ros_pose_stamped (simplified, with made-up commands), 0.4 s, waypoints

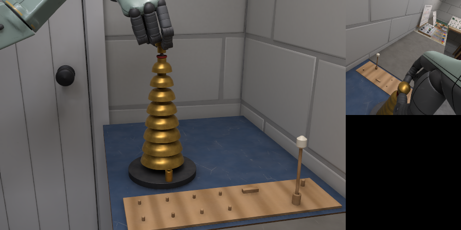R 594 -5 286, 31 4 -95, 13 -99 0, 12, tips 22 34 129, 23 77 131, 8 54 76, -13 52 67. Base. Camera 411 -748 400, 26 91 -32, 96 -27 0
pose: {position: {x: 0.5938, y: -0.0053, z: 0.2861}, orientation: {x: -0.986, y: -0.065, z: -0.156, w: 0.010}}
gripper: {position: 0.0120}
thumb: {thumb_x: 0.0218, thumb_y: 0.0343, thumb_z: 0.1287}
index: {index_x: 0.0232, index_y: 0.0771, index_z: 0.1313}
middle: {middle_x: 0.0082, middle_y: 0.0536, middle_z: 0.0759}
ring: {ring_x: -0.0133, ring_y: 0.0520, ring_z: 0.0674}
base: {forward: 0.0000, left: 0.0000, turn_left: 0.000}

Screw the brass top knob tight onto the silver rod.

pose: {position: {x: 0.5946, y: -0.0054, z: 0.2855}, orientation: {x: -0.958, y: -0.242, z: -0.151, w: 0.037}}
gripper: {position: 0.0188}
thumb: {thumb_x: 0.0218, thumb_y: 0.0287, thumb_z: 0.1282}
index: {index_x: 0.0223, index_y: 0.0823, index_z: 0.1306}
middle: {middle_x: 0.0082, middle_y: 0.0531, middle_z: 0.0779}
ring: {ring_x: -0.0133, ring_y: 0.0511, ring_z: 0.0695}
base: {forward: -0.0002, left: 0.0000, turn_left: 0.000}
